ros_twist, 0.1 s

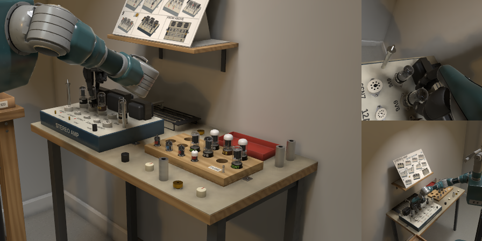R 589 92 932, -1 1 -100, 96 28 -1, 20, tips 14 28 124, 25 64 126, 6 63 125, -10 41 58, -20 38 54. Base. Camera -825 -877 1361, 87 38 -31, 40 -92 1

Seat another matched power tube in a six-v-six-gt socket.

twist: {linear: {x: -0.010, y: -0.001, z: 0.000}, angular: {x: 0.00, y: 0.00, z: 0.00}}
gripper: {position: 0.005}
thumb: {thumb_x: 0.000, thumb_y: 0.000, thumb_z: 0.000}
index: {index_x: 0.000, index_y: 0.000, index_z: 0.000}
middle: {middle_x: 0.000, middle_y: 0.000, middle_z: 0.000}
ring: {ring_x: 0.000, ring_y: 0.000, ring_z: 0.000}
little: {little_x: 0.000, little_y: 0.000, little_z: 0.000}
cmd_vel: {linear: {x: 0.000, y: 0.000}, angular: {z: 0.00}}
